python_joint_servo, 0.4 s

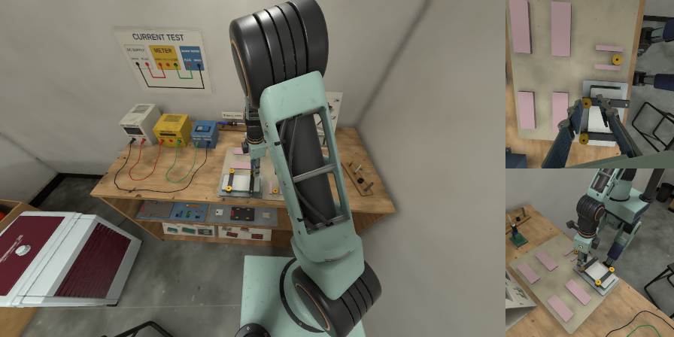R joints -36 34 -21 109 17 40 77, 475 150 94, 1 0 -100, -95 -31 -1, 34. Torso joints 361. Base. Camera -4 139 692, 63 3 -78, 4 -100 0
arm.servo_j([-0.622, 0.587, -0.368, 1.899, 0.304, 0.703, 1.336])
arm.gripper.move(0.034)
torso.move(0.361)
base.move(0.000, 0.000, 0.000)

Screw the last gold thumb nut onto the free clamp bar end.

arm.servo_j([-0.468, 0.470, -0.303, 2.099, 0.241, 0.602, 0.962])
